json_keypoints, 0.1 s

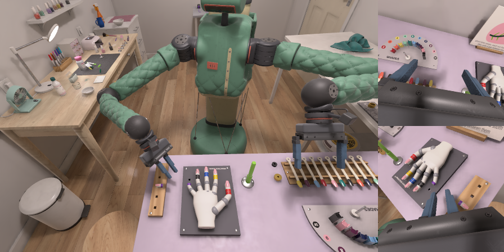R 841 -69 77, 29 61 -74, 90 -43 0, 22. L 774 388 192, 68 16 -72, 24 -97 1, 110. Base. Camera 1156 131 675, -67 -24 -71, -27 96 -7
{"right": {"points": [805.9, -142.1, 165.6, 822.2, -59.9, 77.2, 859.8, -77.8, 77.2]}, "left": {"points": [693.2, 369.2, 278.4, 789.7, 325.3, 192.5, 759.0, 451.6, 191.9]}, "base": [0.0, 0.0, 0.000]}

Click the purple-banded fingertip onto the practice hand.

{"right": {"points": [828.0, -162.0, 165.1, 830.5, -78.3, 76.7, 870.5, -89.8, 76.7]}, "left": {"points": [693.1, 369.2, 278.5, 789.6, 325.4, 192.5, 758.9, 451.7, 191.9]}}
